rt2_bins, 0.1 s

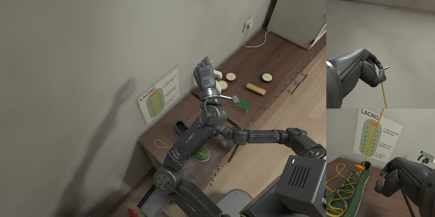R 511 -78 158, 35 38 -86, 94 -13 32, 5, tips 14 27 90, 15 52 92, 6 36 63, -8 34 56, -18 32 50. L 562 -69 694, 73 -61 -31, -42 -5 -90, 0, tips 15 -32 91, 16 -43 92, 6 -37 55, -8 -35 48, -18 -35 44. Base. Camera 193 322 1295, 46 -22 -86, -59 -80 -10

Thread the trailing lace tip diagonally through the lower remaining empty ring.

0 128 128 128 128 128 128 239 128 128 128 128 128 128 128 128 128 128 128 128 128 128 128 127 129 142 128 127 131 255 128 128 128 128 128 128 128 128 128 128 128 128 128 128 128 128 128 128
